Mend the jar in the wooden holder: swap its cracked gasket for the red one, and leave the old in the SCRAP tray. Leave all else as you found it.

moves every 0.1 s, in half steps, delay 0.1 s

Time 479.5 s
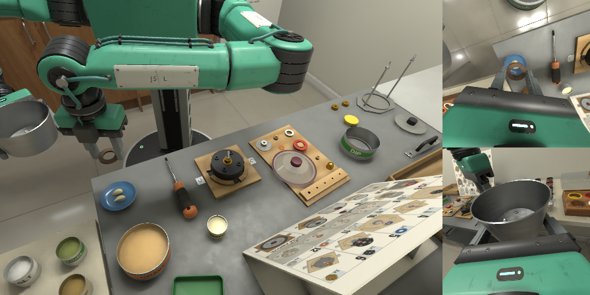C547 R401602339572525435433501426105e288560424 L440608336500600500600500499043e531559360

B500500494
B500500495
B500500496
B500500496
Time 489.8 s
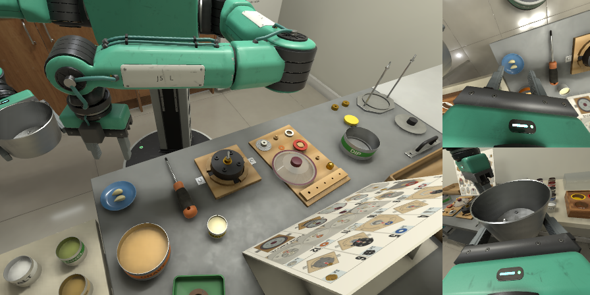C547 R404602338573525437434501425105e289560421 L443608336500600500600500501054e533559361

B500500508
B500500508
B500500508
B500500508
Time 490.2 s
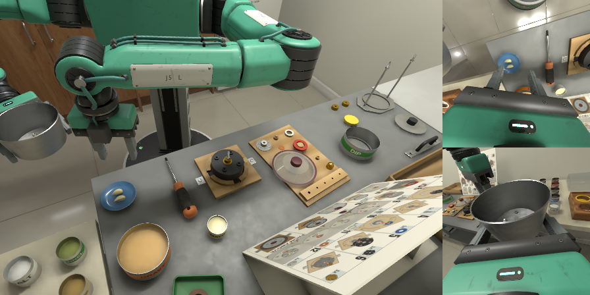C547 R407602337574525438436501423105e290560418 L446608336500600500600500503054e536559364

B500500509
B500500509
B500500509
B500500509
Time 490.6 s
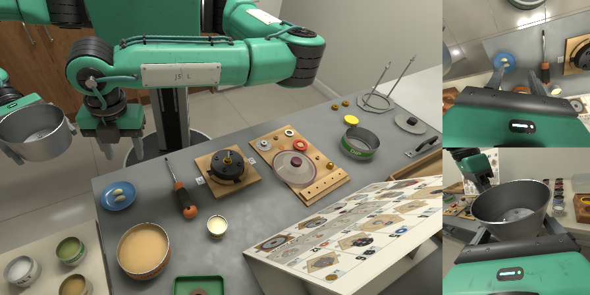C547 R411602336576525440438501421105e292560414 L450608336500600500600500506054e538559366

B500500509
B500500509
B500500509
B500500509
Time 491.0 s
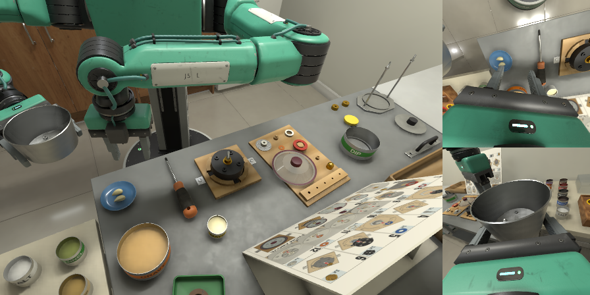C547 R415602335578525442440501420105e293560410 L454608336500600500600500509054e541559368

B500500509
B500500509
B500500509
B500500508
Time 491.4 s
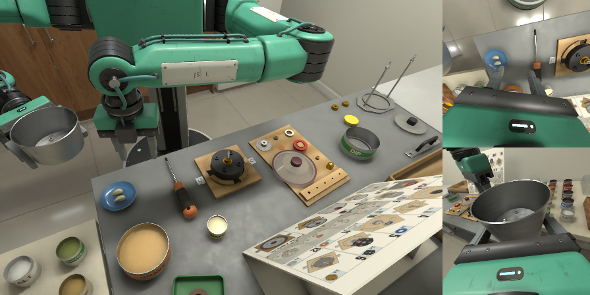C547 R418602335579525445443501418105e295560406 L458608336500600500599500511054e544559371

B500500508
B500500508
B500500508
B500500507
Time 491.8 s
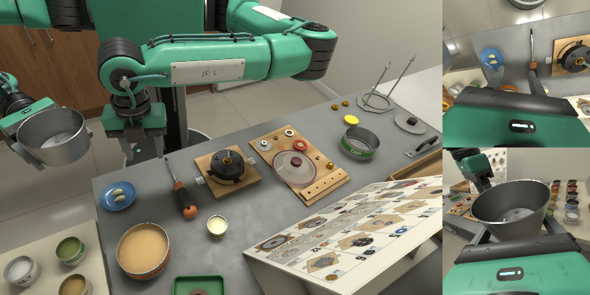C547 R422602334581525446445501417105e297560402 L461608337500600500599500514054e547559374

B500500506
B500500506
B500500506
B500500505
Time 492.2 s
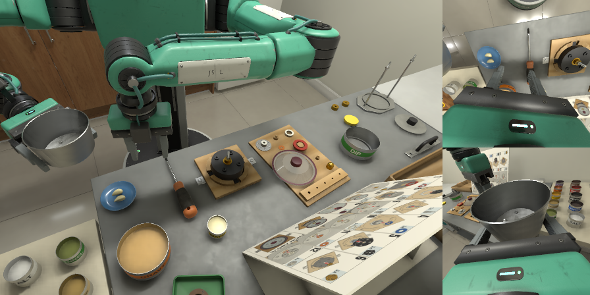C547 R424602334582525448446501416105e298560399 L464608337500600500599500516054e549559376

B500500504
B500500504
B500500504
B500500503
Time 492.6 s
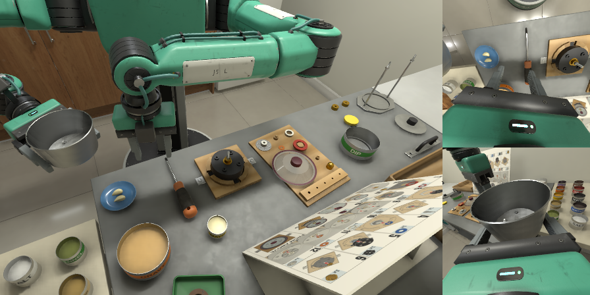C547 R426602334582525449447501415105e299560397 L465608337500600500599500517054e550559377

B500500502
hold
B500500501
hold
B500500504
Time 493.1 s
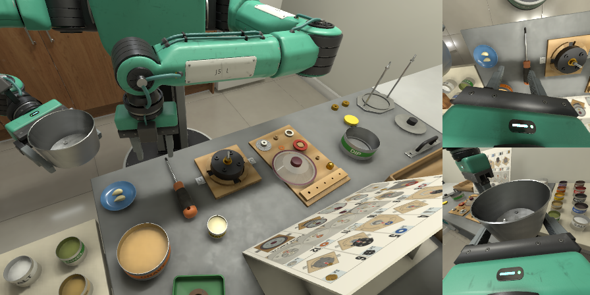C547 R427602333583525450448501415105e300560396 L466608338500600500598500518054e551559378

B500500507
B500500509
hold
hold
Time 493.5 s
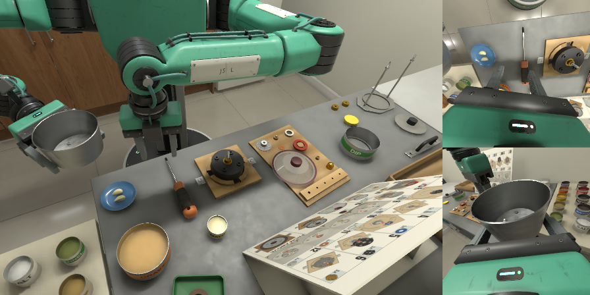C547 R429602333583525451449501414105e301560394 L469608338500600500598500519054e552559380

B500500501
hold
B500500502
B500500502
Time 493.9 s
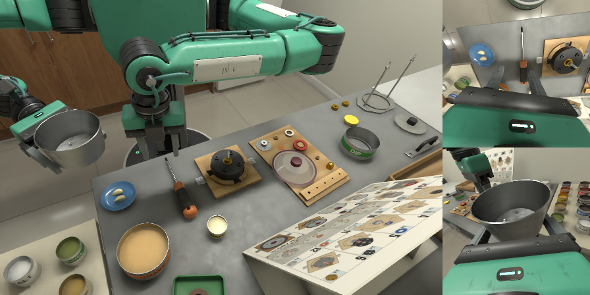C547 R430602333584525451450501414105e302560393 L469608338500600500598500520054e553559380

B500500503
B500500504
B500500505
B500500505
